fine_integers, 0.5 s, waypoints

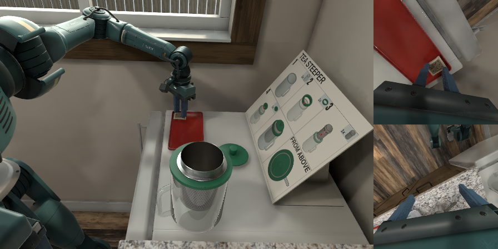R 370 -190 250, 0 0 -100, 0 100 0, 110. L 333 545 30, 1 -1 -100, -81 58 -1, 32. Base. Camera 570 -236 592, -21 77 -61, 96 29 4
37045,-19023,24982,-2,31414,1,11000,33332,54483,2951,-14376,27923,-230,3243,0,0,0

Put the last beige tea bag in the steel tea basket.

37044,-19036,24979,0,31415,3,11000,33412,54403,1803,-14371,27911,-235,42,-17,-12,2
